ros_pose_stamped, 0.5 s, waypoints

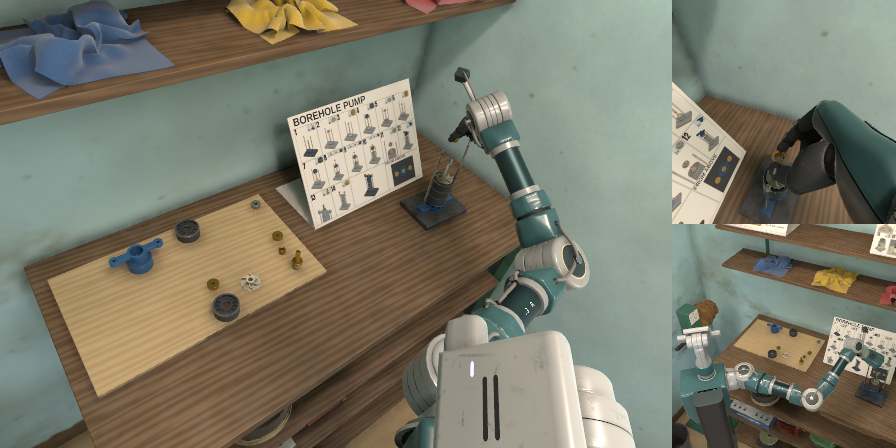R 25 -843 267, 37 -33 -87, -68 -73 -1, 5, tips 16 33 124, 16 60 125, 7 45 63, -10 43 56, -22 41 51. Base. Camera 226 129 886, 4 -69 -72, -98 -18 12
pose: {position: {x: 0.0255, y: -0.8432, z: 0.2670}, orientation: {x: 0.899, y: -0.353, z: 0.242, w: 0.091}}
gripper: {position: 0.0048}
thumb: {thumb_x: 0.0156, thumb_y: 0.0328, thumb_z: 0.1243}
index: {index_x: 0.0159, index_y: 0.0601, index_z: 0.1249}
middle: {middle_x: 0.0069, middle_y: 0.0451, middle_z: 0.0630}
ring: {ring_x: -0.0098, ring_y: 0.0426, ring_z: 0.0562}
little: {little_x: -0.0218, little_y: 0.0414, little_z: 0.0512}
base: {forward: 0.0000, left: 0.0000, turn_left: 0.000}

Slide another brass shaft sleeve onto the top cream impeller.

pose: {position: {x: 0.0120, y: -0.8580, z: 0.2630}, orientation: {x: 0.891, y: -0.372, z: 0.239, w: 0.100}}
gripper: {position: 0.0000}
thumb: {thumb_x: 0.0166, thumb_y: 0.0378, thumb_z: 0.1233}
index: {index_x: 0.0168, index_y: 0.0552, index_z: 0.1239}
middle: {middle_x: 0.0067, middle_y: 0.0448, middle_z: 0.0645}
ring: {ring_x: -0.0098, ring_y: 0.0426, ring_z: 0.0572}
little: {little_x: -0.0210, little_y: 0.0412, little_z: 0.0519}
base: {forward: -0.0001, left: -0.0002, turn_left: -0.001}
